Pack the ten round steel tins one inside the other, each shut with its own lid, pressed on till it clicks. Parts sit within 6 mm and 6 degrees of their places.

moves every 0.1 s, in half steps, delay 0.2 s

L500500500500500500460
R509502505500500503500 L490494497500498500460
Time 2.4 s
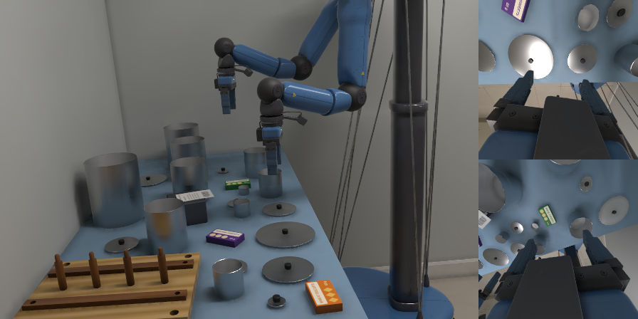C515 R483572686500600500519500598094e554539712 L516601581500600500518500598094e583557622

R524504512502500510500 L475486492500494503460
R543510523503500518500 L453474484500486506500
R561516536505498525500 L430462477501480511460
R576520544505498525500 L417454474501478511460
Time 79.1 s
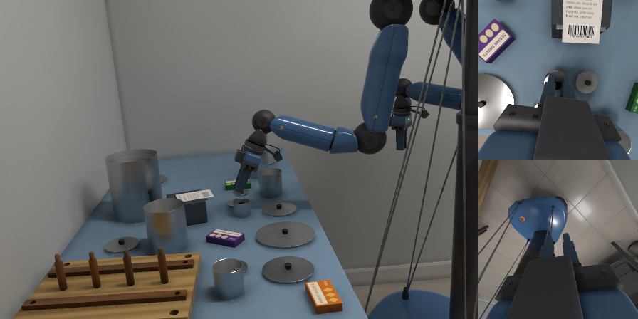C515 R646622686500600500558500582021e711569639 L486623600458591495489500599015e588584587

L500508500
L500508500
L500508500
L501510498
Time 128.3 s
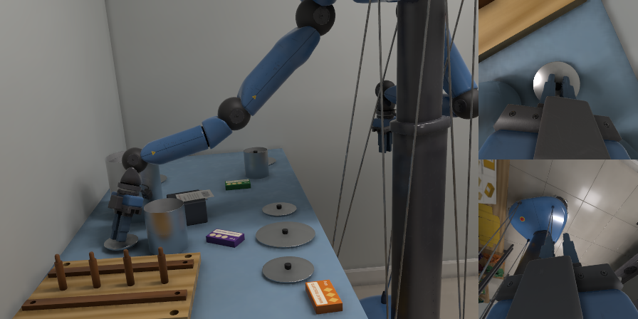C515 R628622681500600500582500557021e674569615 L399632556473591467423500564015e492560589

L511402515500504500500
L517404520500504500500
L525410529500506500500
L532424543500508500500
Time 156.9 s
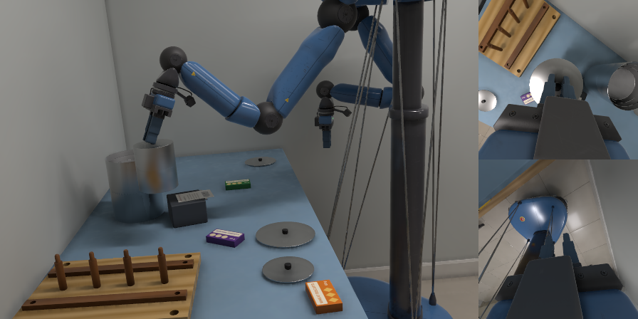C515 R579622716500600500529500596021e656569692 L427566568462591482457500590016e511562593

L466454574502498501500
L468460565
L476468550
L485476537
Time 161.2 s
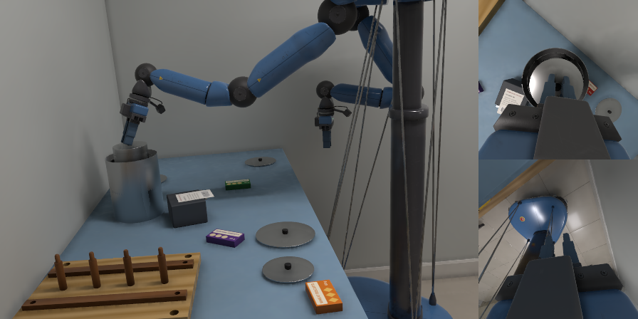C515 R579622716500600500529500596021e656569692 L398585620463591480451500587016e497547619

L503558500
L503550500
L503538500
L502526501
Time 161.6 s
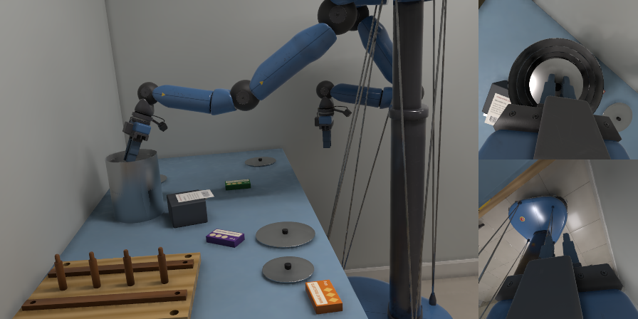C515 R579622716500600500529500596021e656569692 L398601620463591479451500587016e499549619

L503516503
L503508503
L503504500
hold
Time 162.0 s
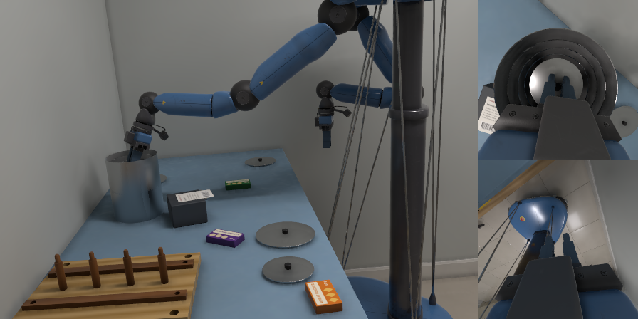C515 R579622716500600500529500596021e656569692 L398605620463591480451500587016e499549619

L503496500
hold
hold
L502500501500500500510
hold
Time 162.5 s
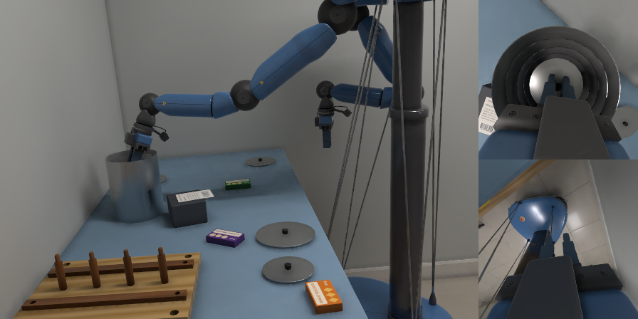C515 R579622716500600500529500596021e656569692 L398606620463591480451500587016e499549619

hold
hold
hold
hold
hold
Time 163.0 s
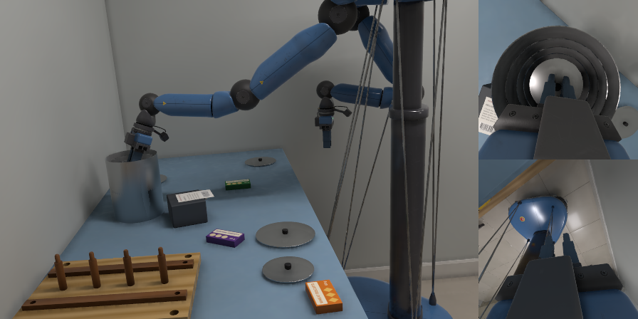C515 R580622716500600500529500596021e656569692 L398606620463591479451500587016e499549619

L501500498
L501490498
L500470500
L500446500
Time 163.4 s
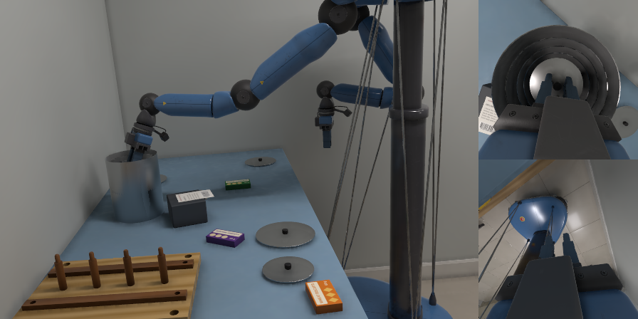C515 R580622716500600500529500596021e656569692 L399605620463591480451500587026e499549619

L500424500
L501426498500498500506
L501446498
L509468487
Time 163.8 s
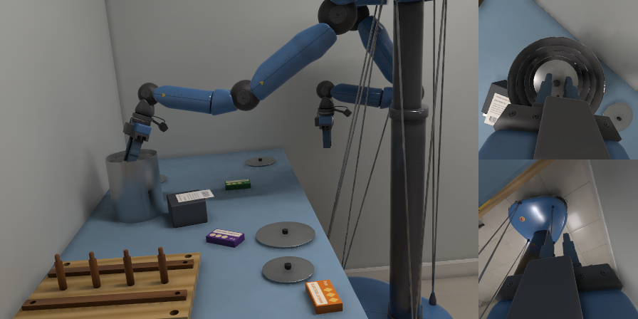C515 R580622716500600500529500596021e656569692 L399591620463591480450499587026e498548619

L524482468
L543490447
L557490427498498499500
L566494417
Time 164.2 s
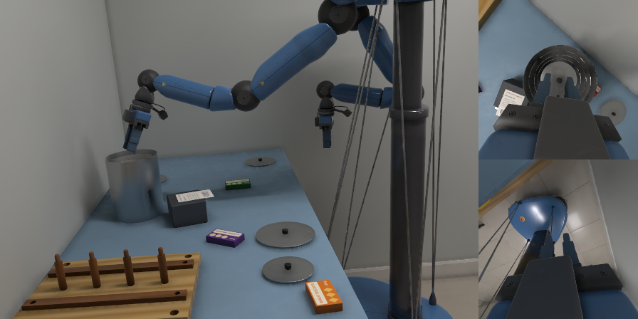C515 R580622716500600500529500596021e656569692 L402586615463591479450500587032e502553615

L570504418501498498500
L570514421501500498500
L570522423
L572530425500502497500
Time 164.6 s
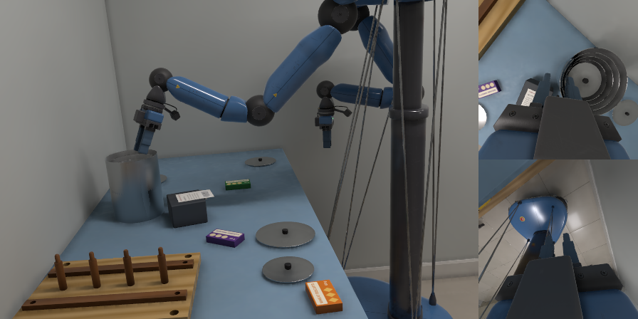C515 R580622716500600500529500596021e656569692 L419586596464591479449499586032e513565607

L571534426500502497500
L571538429500502497500
L571542432501504498500
L570544433501504498500
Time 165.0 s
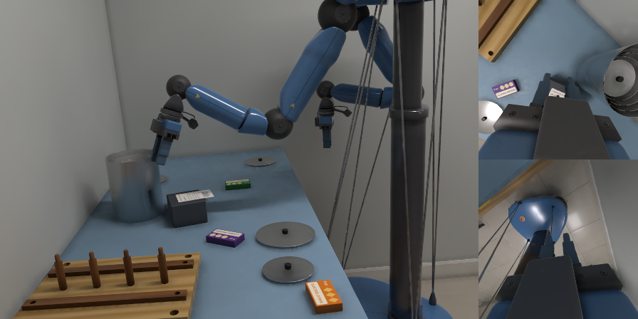C515 R580622716500600500529500596021e656569692 L434593579465591480451500587032e527574600

L570544433498504499500
L571544435
L573542433500502500500
L574538432501502498500
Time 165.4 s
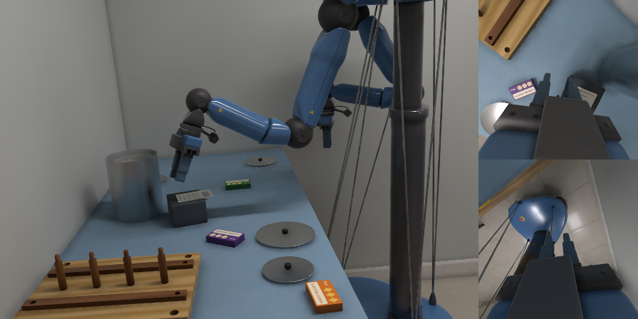C515 R580622716500600500529500596021e656569692 L450603565465592481454500589032e542580597

L571536432500502500500
L571536432
L574536432
L575534430
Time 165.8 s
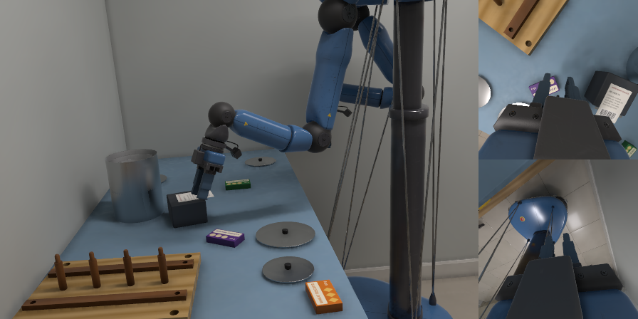C515 R580622716500600500529500596021e656569692 L466612549464592483455499589032e553583597

L575532430498502499500
L572530430
L574530429499500502500
L575530430499498502500
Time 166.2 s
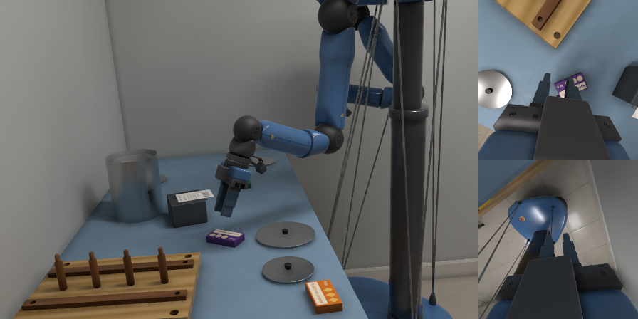C515 R580622716500600500529500596021e656569692 L481618536464592483456500590032e561584597

L575530430
L574530432
L571530432499500502500
L561528441
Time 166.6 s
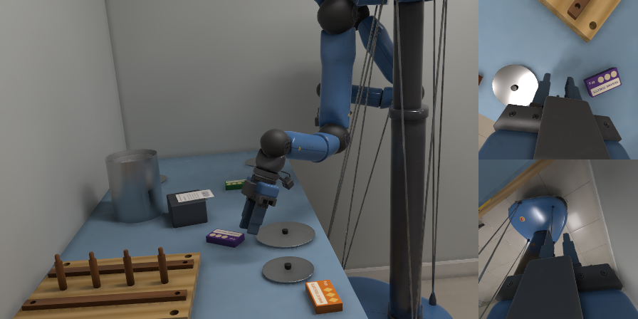C515 R580622716500600500529500596021e656569692 L499626518463591482455500590032e563584595

L545522459
L526512475498498499500
L511504491
hold
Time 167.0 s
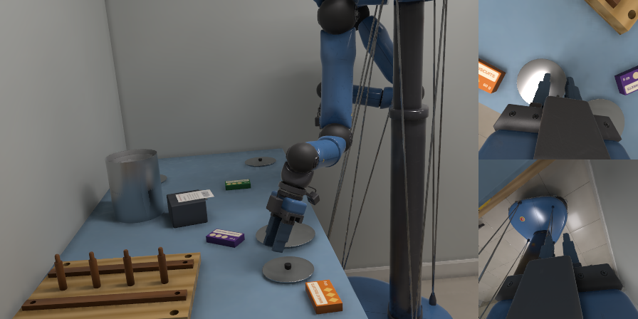C515 R580622716500600500529500596021e656569692 L509631509462591482455499590032e564584592

hold
hold
L500500500
L498502499
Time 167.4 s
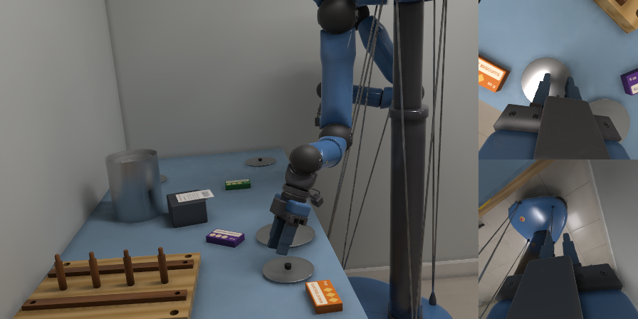C515 R580622716500600500529500596021e656569692 L510631508463591481455500589032e564584592

hold
hold
hold
L509502489
L520508480
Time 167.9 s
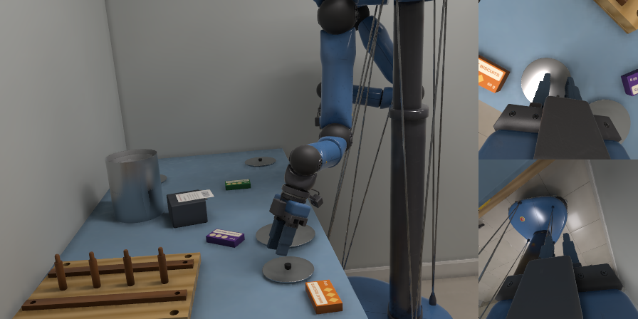C515 R580622716500600500529500596021e656569692 L509631508463591481455500589032e564584592

L520516480
L513520485499500502500
L508524491
L501528498
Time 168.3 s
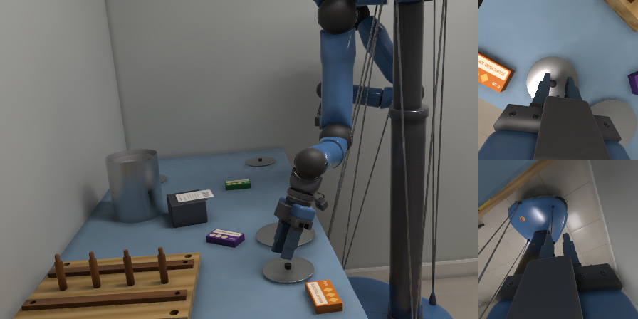C515 R580622716500600500529500596021e656569692 L513634504462591481455500589032e564583590

L500524500500500500500
L502518501
L500508500
hold
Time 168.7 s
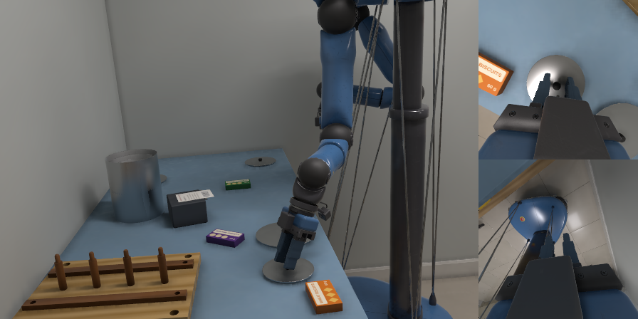C515 R580622716500600500529500596021e656569692 L513639504462591481455500589032e564583590

L500500500500500500468
hold
hold
hold
hold
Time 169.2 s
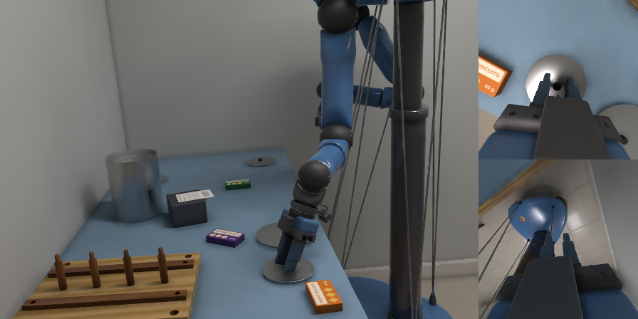C515 R580622716500600500529500596021e656569692 L513640504462591481455500589025e564583590

hold
hold
hold
L499482502
L496462505
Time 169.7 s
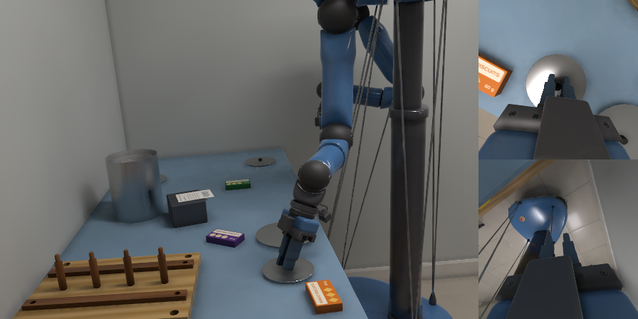C515 R580622716500600500529500596021e656569692 L513640504462591481455500589016e564583590

L479444522
L461436540
L446438557500502500500
L436446566
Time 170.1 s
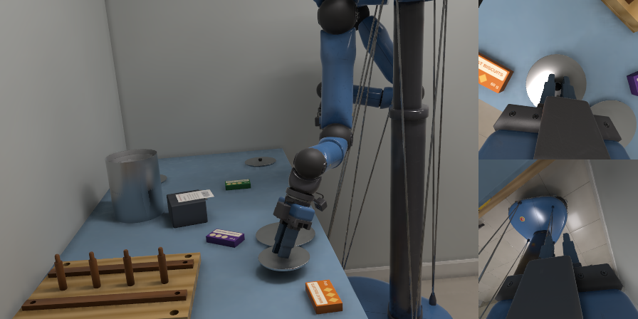C515 R580622716500600500529500596021e656569692 L507627510462591481455500589016e564584592

L430454569
L431458572502502501500
L431458572
L430456569
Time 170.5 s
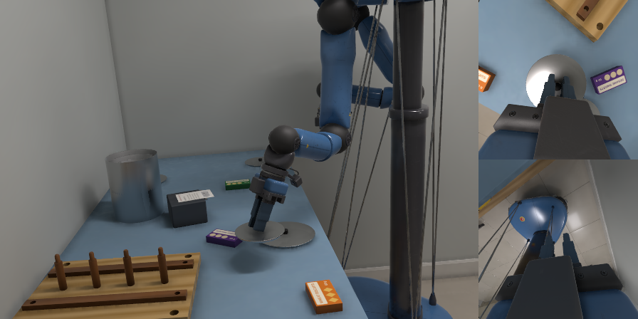C515 R580622716500600500529500596021e656569692 L492617526462591481456500590016e563584597

L430456569500502500500
L430456569
L430454569
L429454568
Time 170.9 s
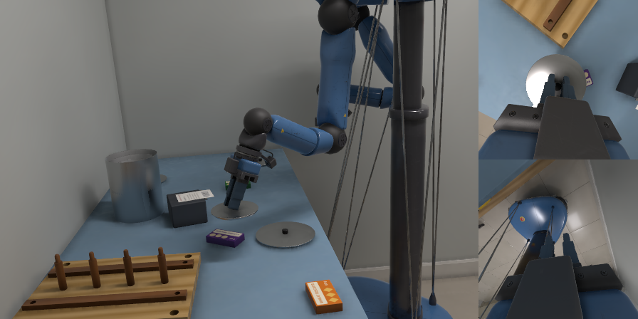C515 R580622716500600500529500596021e656569692 L479608540462591481457501590016e559584597

L430454569
L430454569
L429456568
L428458570
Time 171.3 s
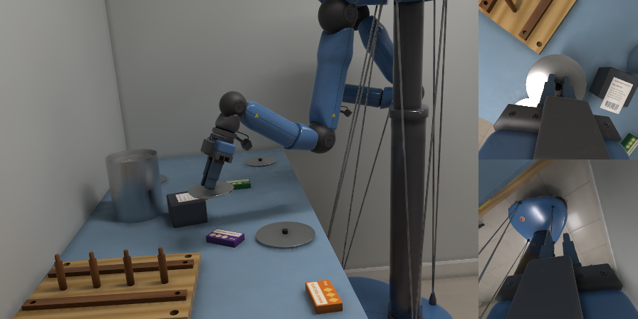C515 R580622716500600500529500596021e656569692 L463598555462591481457501590016e550582596

L428460572
L428464572
L426470571
L427472574
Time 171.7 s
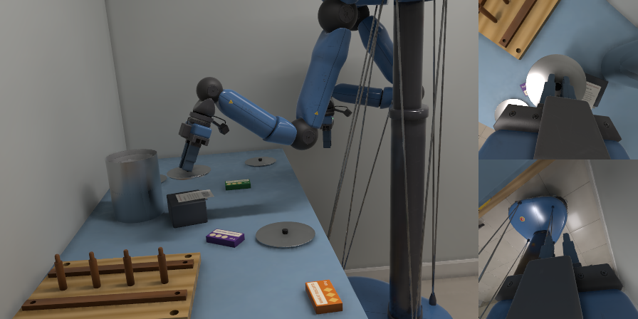C515 R580622716500600500529500596021e656569692 L445589573462591481457500590016e536578598

L425476576
L425480576
L425484576
L425486576502502501500
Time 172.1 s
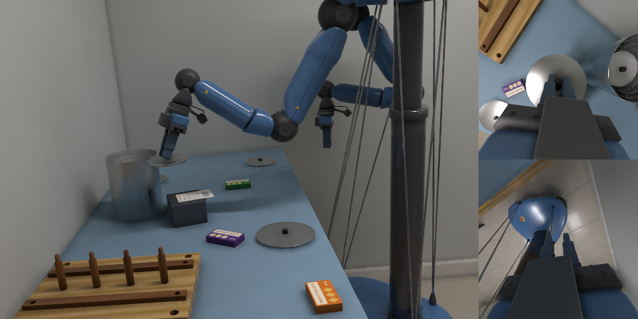C515 R580622716500600500529500596021e656569692 L431585587463591481457501590016e522571603

L425488576
L429492571
L445496556
L463496537
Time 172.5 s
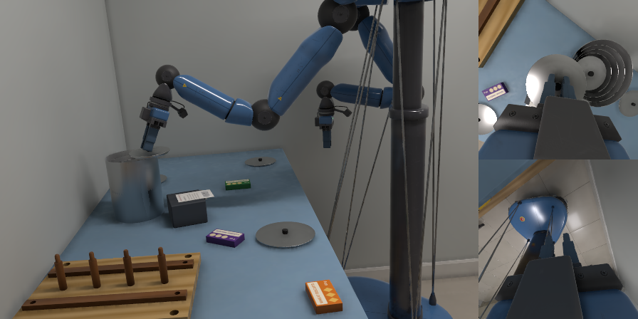C515 R580622716500600500529500596021e656569692 L413582606462591482457500590016e509562610

L483498517
L496498505
hold
hold
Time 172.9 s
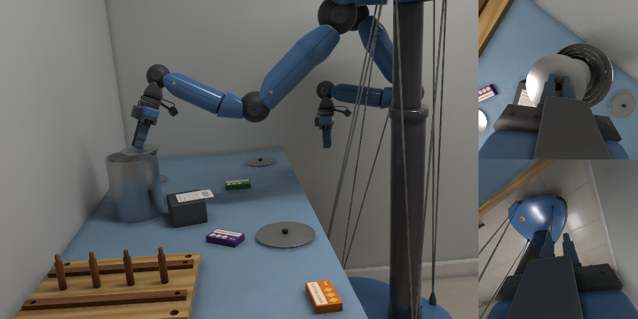C515 R580622716500600500529500596021e656569692 L409582609462591482457500590016e506558612

hold
hold
L486498514
L471498528
L461498540
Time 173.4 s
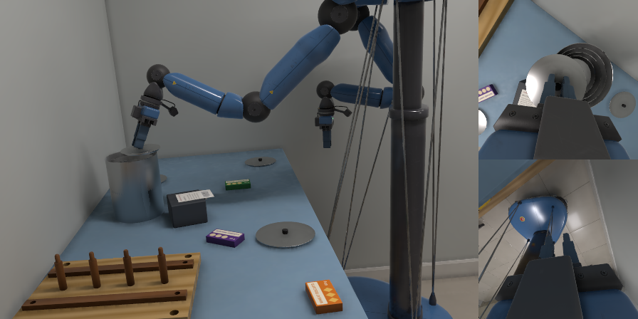C515 R580622716500600500529500596021e656569692 L409582609462591482457500590016e505557613

L457500547499502502500
L466504537
L479512522
L489526509
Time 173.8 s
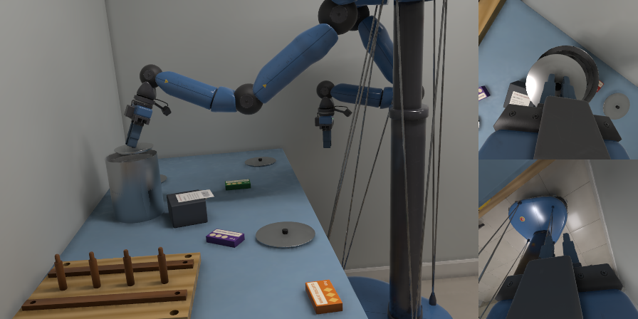C515 R580622716500600500529500596021e656569692 L400583618462591482458500591016e499549617

L497540503
L500546500
L500544500
L503538500
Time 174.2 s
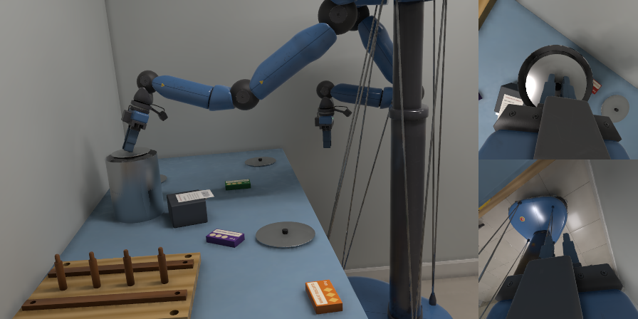C515 R580622716500600500529500596021e656569692 L398591620461591482458500591016e499549618

L503530500
L500522500
L500516500
L500512500
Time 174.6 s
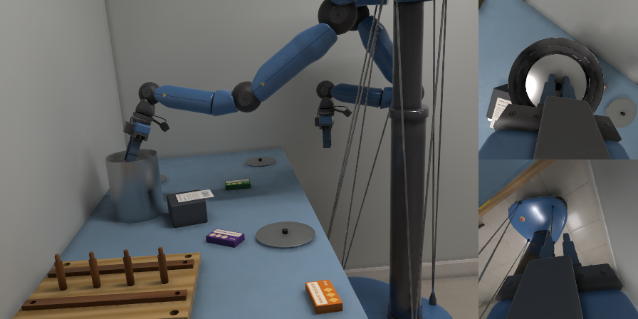C515 R580622716500600500529500596021e656569692 L398598620461591482458500591016e500550618

L500512500
L501514498
L501514498
L500520500
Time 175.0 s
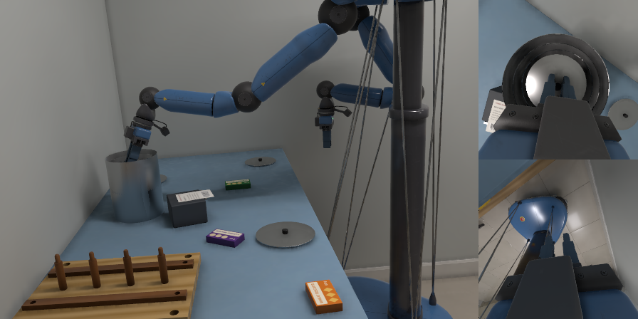C515 R580622716500600500529500596021e656569692 L398601620461590482458500591016e500551618

L500530500
L501542498
L501550498
L501552498
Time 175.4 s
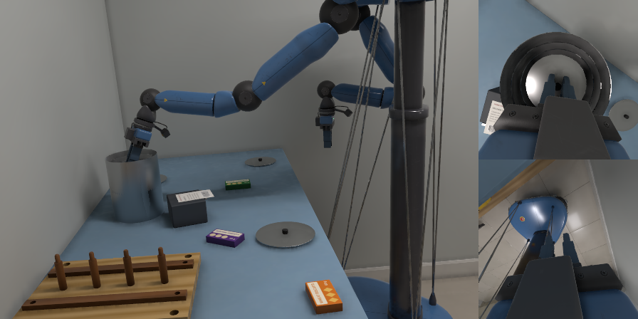C515 R580622716499600500529500596021e656569692 L398602620460590482458500591016e499550618

hold
hold
L501538498
L503522497
